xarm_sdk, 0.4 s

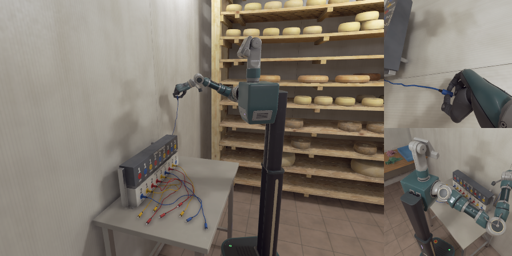R 476 -493 497, 45 -44 -78, 84 51 19, 2, tips 18 34 106, 18 58 108, 7 45 65, -10 42 58, -22 41 52. Base. Camera 479 1237 733, -6 -96 -27, -100 7 -2
arm.set_servo_cartesian([476.1, -493.5, 497.3, 166.0, 36.6, 112.9])
arm.set_gripper_position(16)
arm.move_thumb(18.0, 34.3, 105.6)
arm.move_index(18.4, 57.5, 108.1)
arm.move_middle(6.5, 44.7, 65.0)
arm.move_ring(-10.0, 42.4, 57.7)
arm.move_little(-22.1, 41.5, 52.1)
base.move(0.0, 0.0, 0.0)

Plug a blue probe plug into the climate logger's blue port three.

arm.set_servo_cartesian([471.3, -492.6, 569.4, 172.9, 49.4, 129.0])
arm.set_gripper_position(0)
arm.move_thumb(18.1, 36.3, 104.7)
arm.move_index(18.9, 54.2, 106.6)
arm.move_middle(6.5, 44.8, 64.6)
arm.move_ring(-10.1, 41.8, 57.2)
arm.move_little(-21.1, 40.8, 51.5)
base.move(0.1, 0.0, 0.0)
